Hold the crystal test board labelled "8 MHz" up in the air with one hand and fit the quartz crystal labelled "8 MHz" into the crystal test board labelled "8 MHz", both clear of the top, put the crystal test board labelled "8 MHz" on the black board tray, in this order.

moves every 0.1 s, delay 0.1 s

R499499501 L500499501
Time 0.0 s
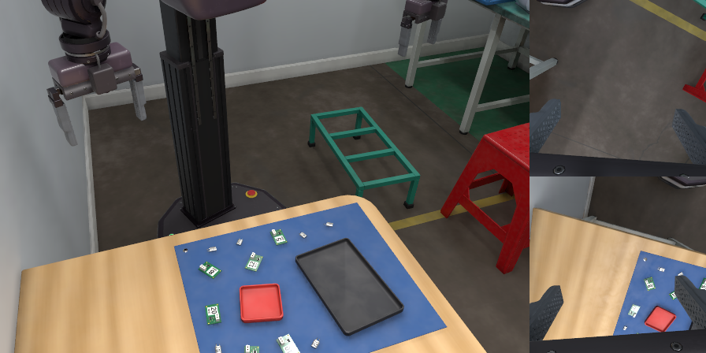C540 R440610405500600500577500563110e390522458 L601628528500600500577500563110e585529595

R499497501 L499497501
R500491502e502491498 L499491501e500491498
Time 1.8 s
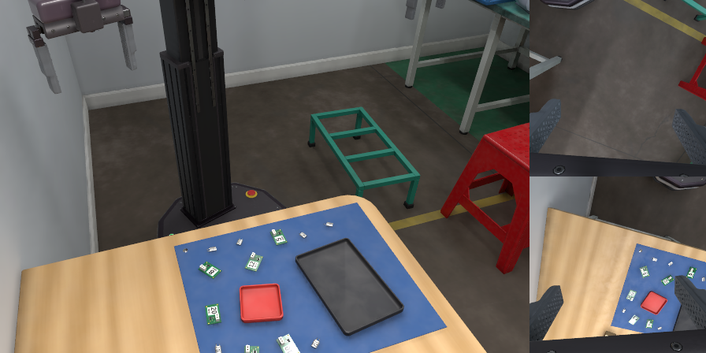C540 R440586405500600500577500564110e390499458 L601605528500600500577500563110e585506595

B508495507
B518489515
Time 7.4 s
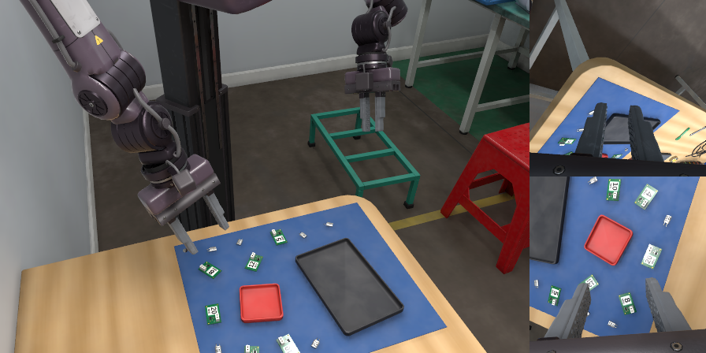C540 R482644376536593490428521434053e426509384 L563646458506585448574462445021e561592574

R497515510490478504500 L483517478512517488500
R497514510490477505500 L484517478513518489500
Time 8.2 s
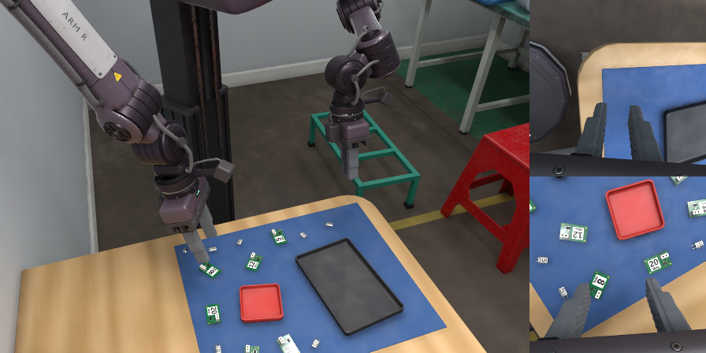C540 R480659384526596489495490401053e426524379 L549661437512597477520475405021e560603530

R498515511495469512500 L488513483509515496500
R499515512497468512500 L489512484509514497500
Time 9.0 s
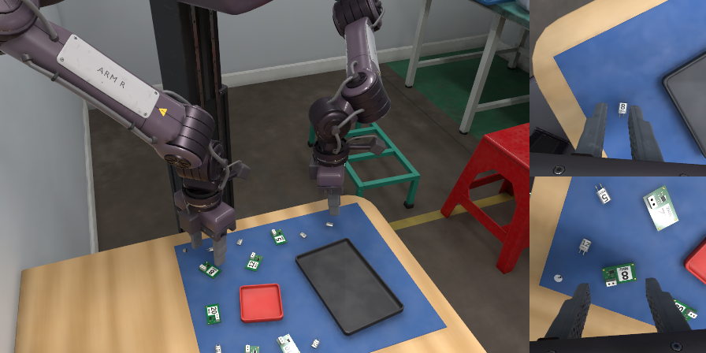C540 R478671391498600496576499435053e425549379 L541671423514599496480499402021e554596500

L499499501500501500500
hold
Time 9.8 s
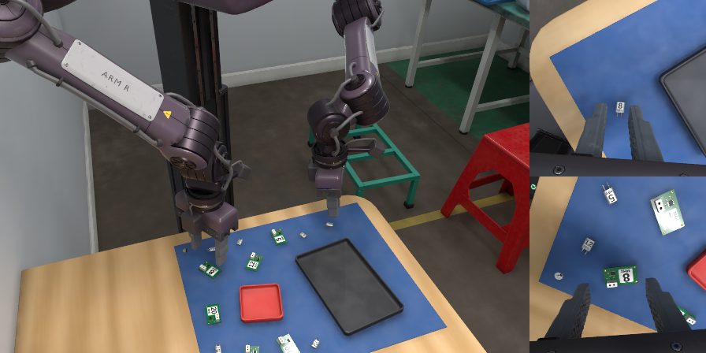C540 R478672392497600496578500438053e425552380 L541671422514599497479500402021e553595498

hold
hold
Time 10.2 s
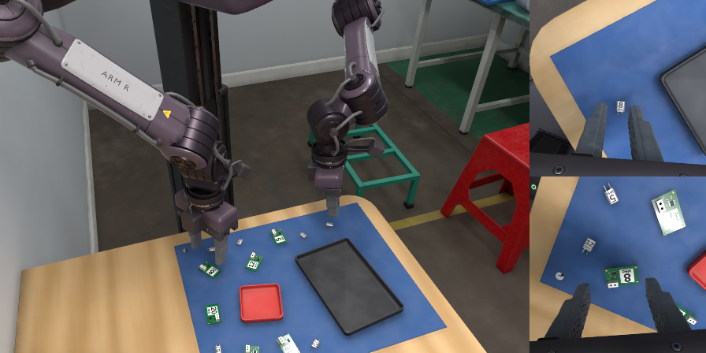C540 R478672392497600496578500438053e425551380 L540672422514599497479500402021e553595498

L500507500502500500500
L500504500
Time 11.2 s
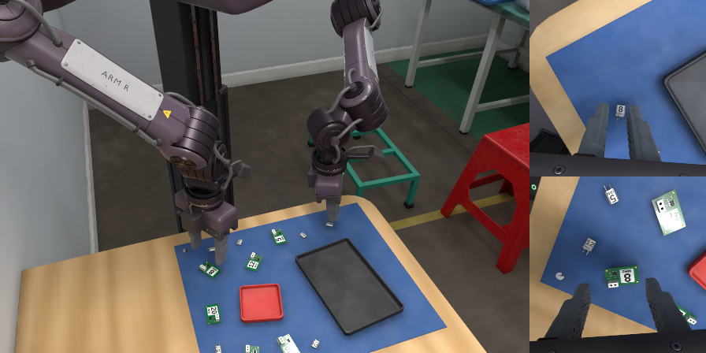C540 R478672392497600496578500438053e425551379 L541675422514599500479503402018e552594496

R506499508 L506499508 B498490500
R506500509 L507499509 B498488500
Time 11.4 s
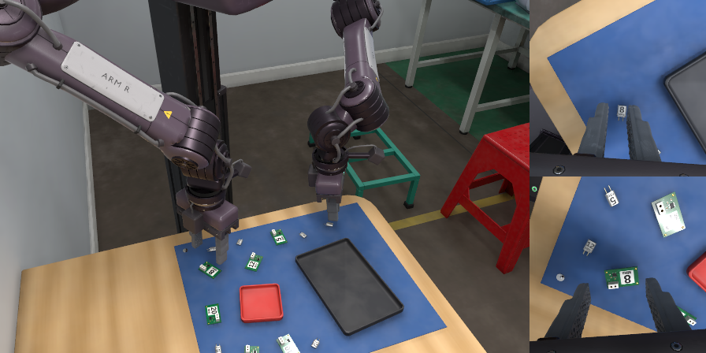C540 R478671392497600496578500438053e424553379 L541674422514599499479502402018e552595496

R507500510 L506499510 B499488500
R507499509 L506500510 B499489500
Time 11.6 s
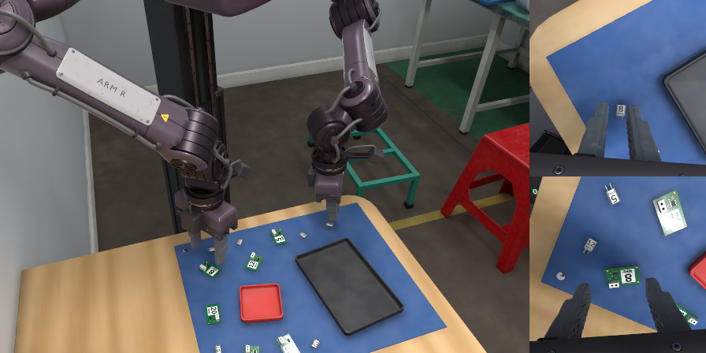C540 R478672392497600496578500438053e423555377 L540674422514599499479502402018e552595496

R506499508 L506500508 B499491500
R504499506 L504499506 B499494500
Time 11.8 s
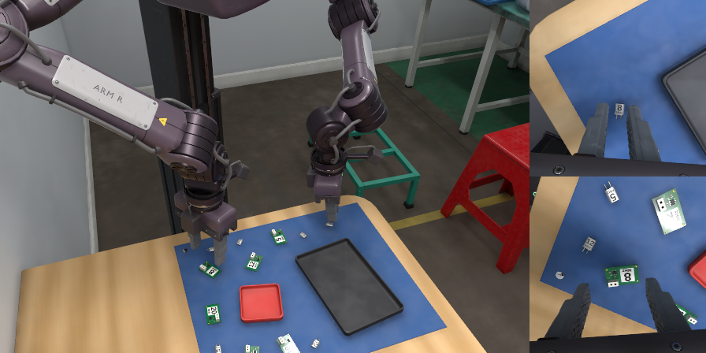C540 R478672392497600496578500438053e422557375 L540675422514599500479503402018e552596496

L502499504
hold
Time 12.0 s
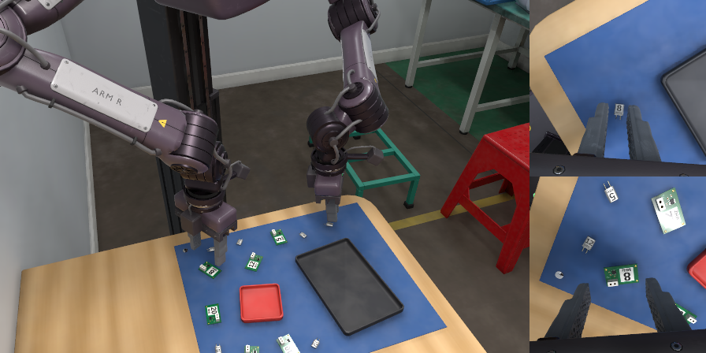C540 R478672392497600496578500438053e421558374 L540674422514599500479503402018e551596496

hold
hold
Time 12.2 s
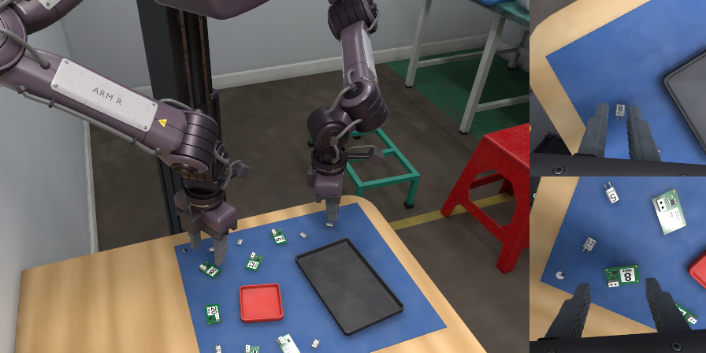C540 R478672392497600496578500438053e421558374 L540675422514599500479503402018e551596496

hold
hold
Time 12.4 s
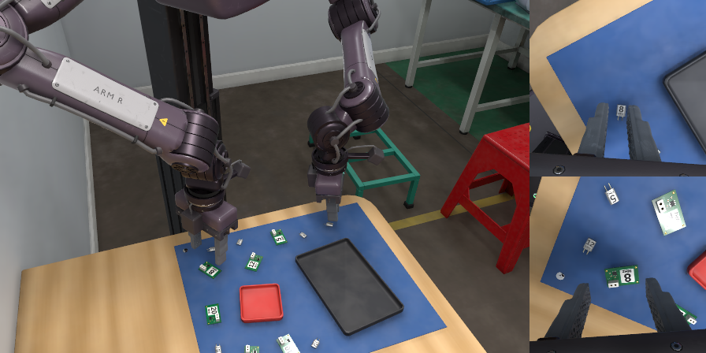C540 R478672392497600496578500438053e421558374 L541675422514599500479503402018e551596496

L499499501
hold
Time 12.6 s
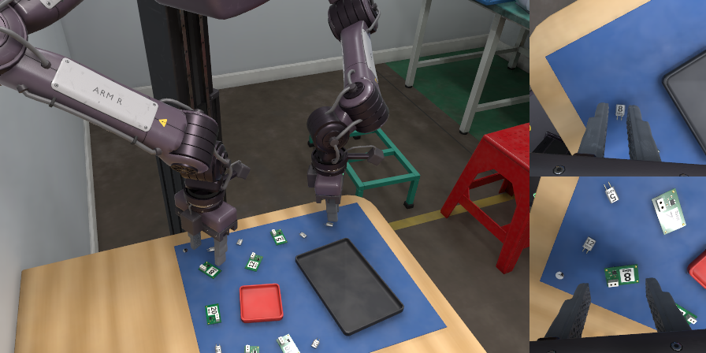C540 R478672392497600496578500438053e421558374 L540675422514599500479503402018e551596496

hold
L500500501
L500504500501500500500
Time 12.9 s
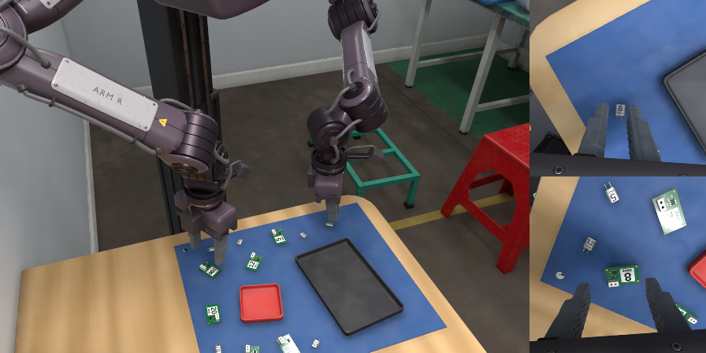C540 R478672392497600496578500438053e421558374 L540675422514599500479503402018e551596496

L500509500503500499500
L500512500503500499500
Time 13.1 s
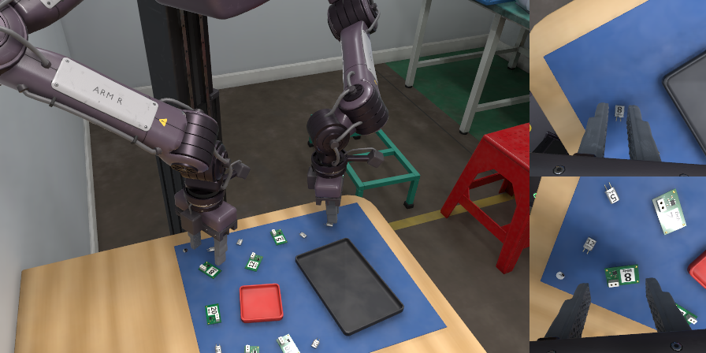C540 R478672392497600496578500438053e421558374 L540676422514599501479504402018e551596495

L500512500502500499500
L500509501
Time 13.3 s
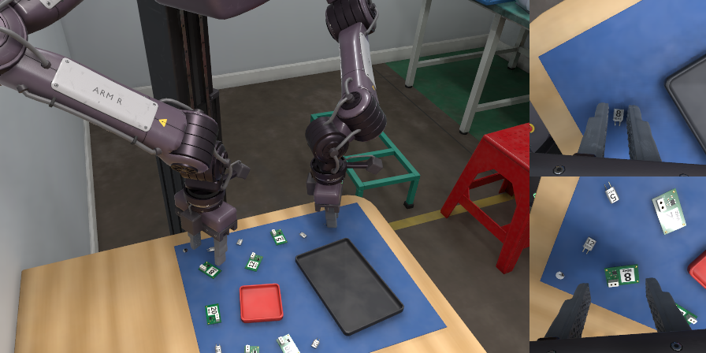C540 R478672392497600496578500438053e421558374 L540679421515599503479507402018e550595493

L500505501
hold
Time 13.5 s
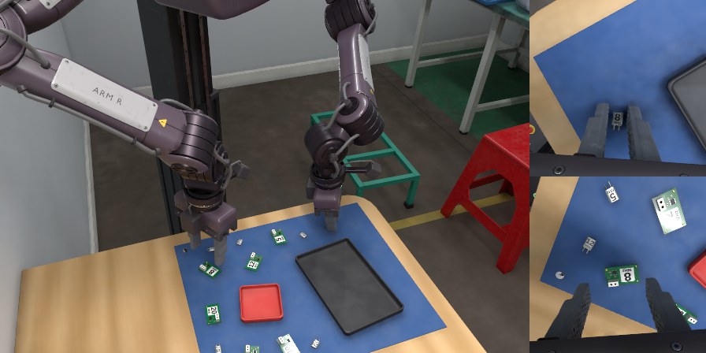C540 R478672392497600496578500438053e421558374 L540681421515599504479507403017e549595492

hold
hold
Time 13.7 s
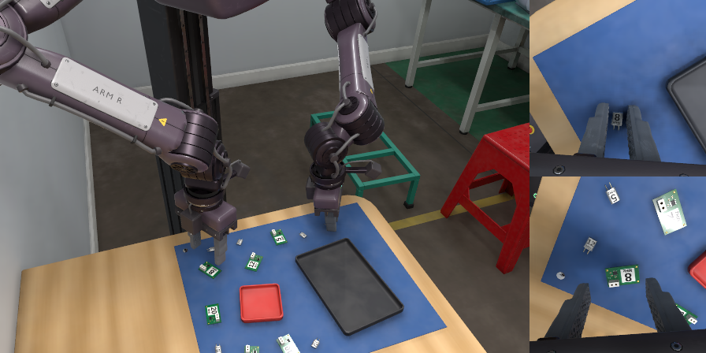C540 R478672392497600496578500438053e421558374 L540681421515599504479507403018e549595492

L500501501500500500497
hold
L500501502
hold
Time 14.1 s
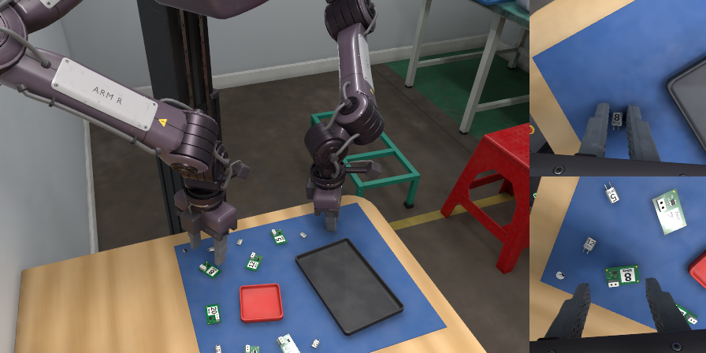C540 R478672392497600496578500438053e421558374 L540681421515599504479507403017e549595492

L500501502500500500497
hold
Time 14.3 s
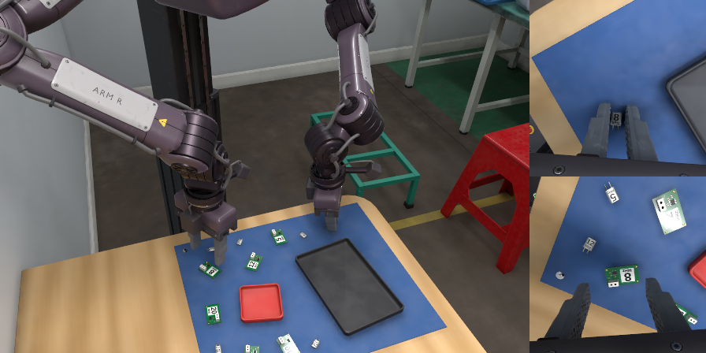C540 R478672392497600496578500438053e421558374 L540681421515599504479507403015e549595492

L500501503500500500497
hold
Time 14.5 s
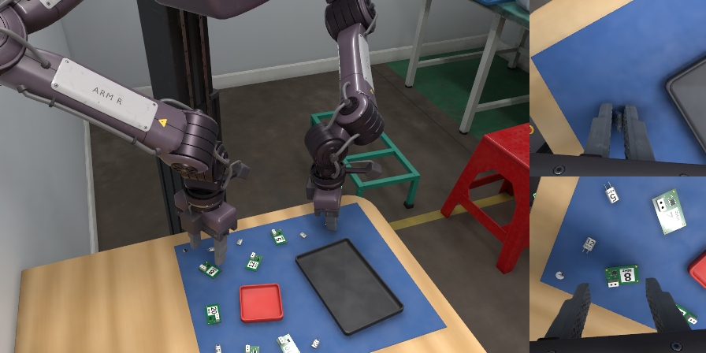C540 R478672392497600496578500438053e421558374 L540681421515599503478507403011e549595492

L500501503500500500497
hold
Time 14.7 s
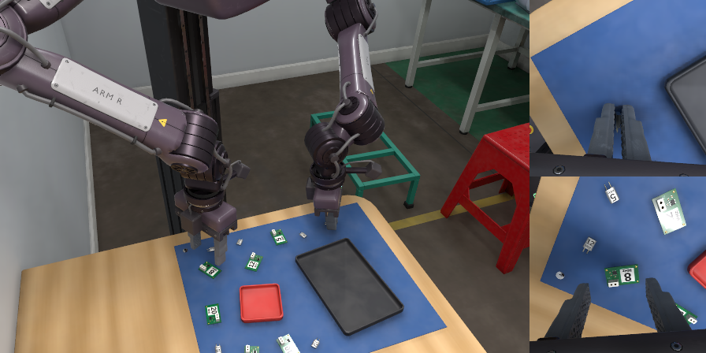C540 R478672392497600496578500438053e421558374 L540681421515599503478506403007e549595492

hold
hold
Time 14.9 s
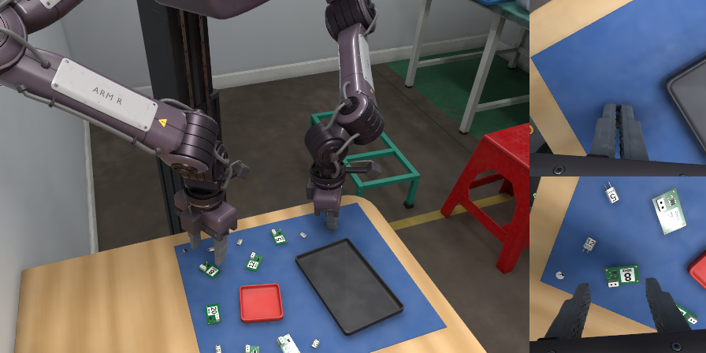C540 R478672392497600496578500438053e421558374 L540681421515599503478506403004e549595492

L500499502501500500524
L500497502
hold
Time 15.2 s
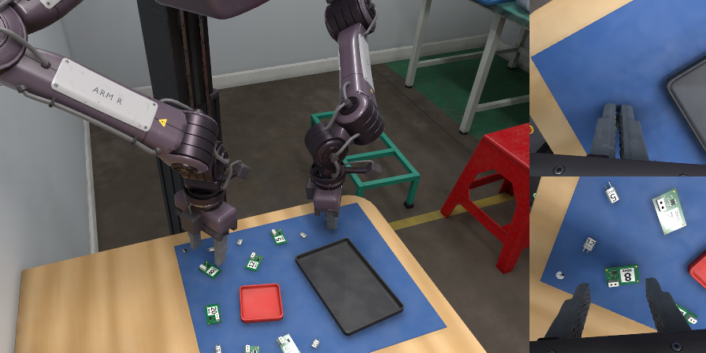C540 R478672392497600496578500438053e421558374 L540681421515599504478507403004e549595492

hold
hold
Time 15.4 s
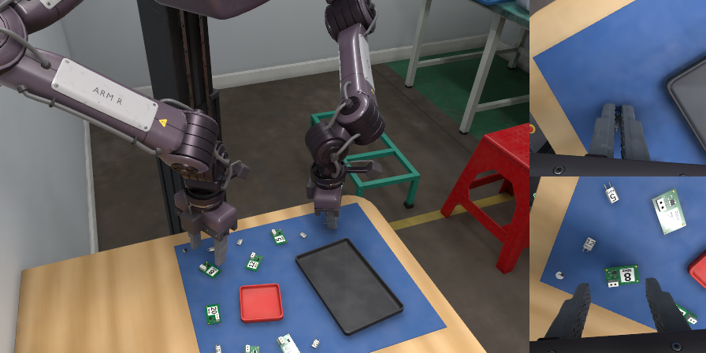C540 R478672392497600496578500438053e421558374 L540681421515599504478507403013e549595492

hold
hold
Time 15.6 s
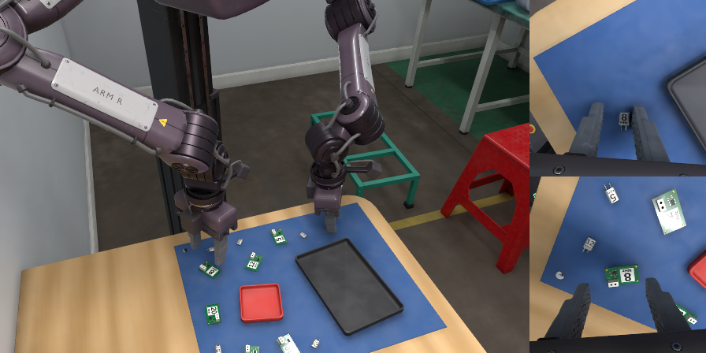C540 R478672392497600496578500438053e421558374 L540681421515599504478507403028e549595492

L500499499500498501497
L500499498500497503500
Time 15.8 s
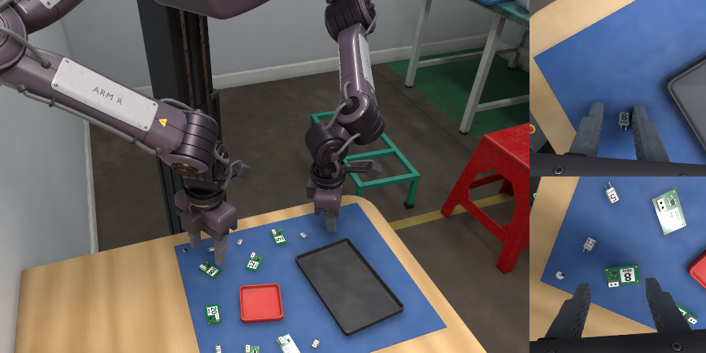C540 R478672392497600496578500438053e421558374 L540681421514599504479507403028e549595492

L499499498
L500501499500500501500
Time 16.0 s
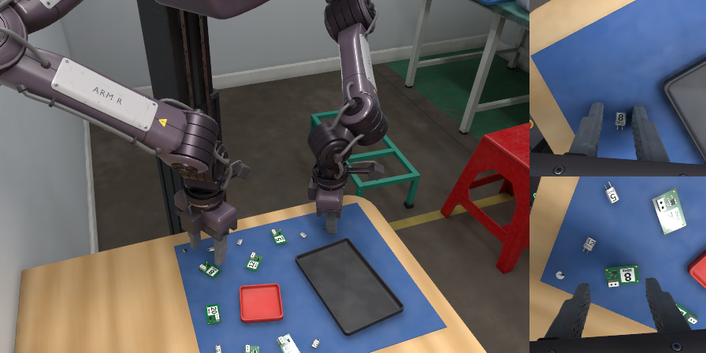C540 R478672392497600496578500438053e421558374 L540680420512599505481507402028e549594491

L500501500500500500497
hold
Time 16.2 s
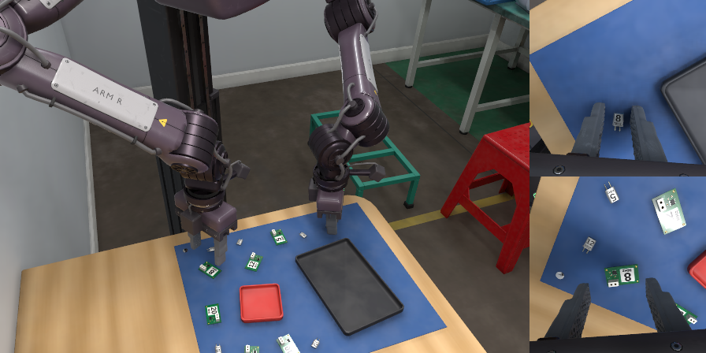C540 R478672392497600496578500438053e421558374 L541681420512599505481507402022e549594491

L499500501500500500497
hold
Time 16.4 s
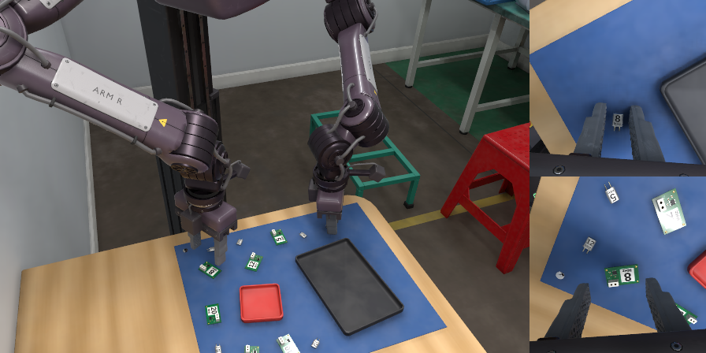C540 R478672392497600496578500438053e421558374 L540681420512599505481507402019e548594490

L499500501500500500497
hold
